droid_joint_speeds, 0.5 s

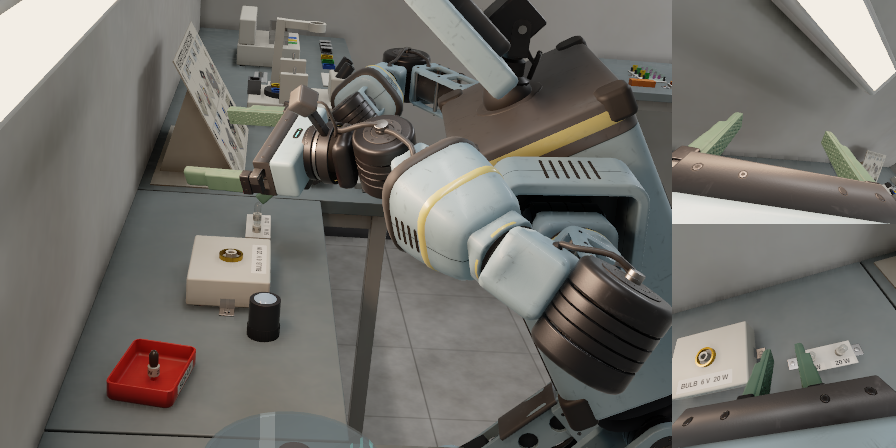R joints 125 61 -96 140 -135 76 81, 496 -219 109, 71 7 -71, 9 -100 -1, 30. L joints 26 98 30 139 48 -39 -93, 501 288 355, 94 -31 -13, -25 -90 36, 110. Torso joints 351. Camera 336 1323 698, 2 -92 -38, -99 -6 9

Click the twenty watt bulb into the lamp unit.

[-0.18, 0.57, -0.07, 0.05, -0.16, -0.31, -0.23, 0.72, -0.01, 0.00, 0.00, 0.00, -0.01, 0.00, 0.00, 0.00, 0.002]
